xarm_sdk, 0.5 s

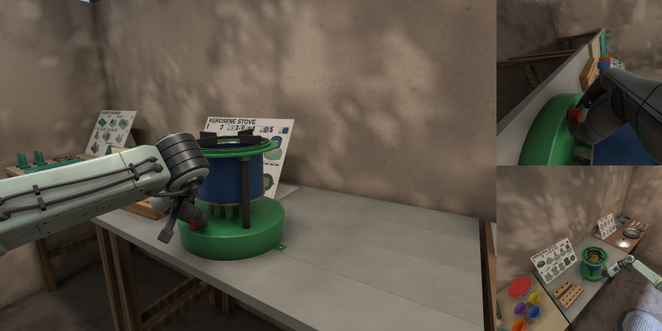R 619 50 83, 68 7 -73, -9 100 1, 13, tips 18 34 148, 21 77 149, 8 54 76, -14 52 67. Base. Camera 234 -412 357, 76 60 -25, 61 -79 -3
arm.set_servo_cartesian([619.1, 50.4, 83.0, 179.0, 42.9, -175.7])
arm.set_gripper_position(94)
arm.move_thumb(18.3, 33.7, 148.1)
arm.move_index(20.7, 76.8, 149.5)
arm.move_middle(8.5, 54.3, 75.8)
arm.move_ring(-13.7, 52.1, 67.4)
base.move(0.0, 0.0, 0.0)

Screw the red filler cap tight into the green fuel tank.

arm.set_servo_cartesian([618.6, 51.7, 80.9, 179.5, 43.1, -195.4])
arm.set_gripper_position(0)
arm.move_thumb(23.0, 47.9, 144.9)
arm.move_index(22.5, 63.7, 145.7)
arm.move_middle(8.4, 54.4, 75.9)
arm.move_ring(-13.7, 52.2, 67.4)
base.move(-0.2, 0.0, 0.0)
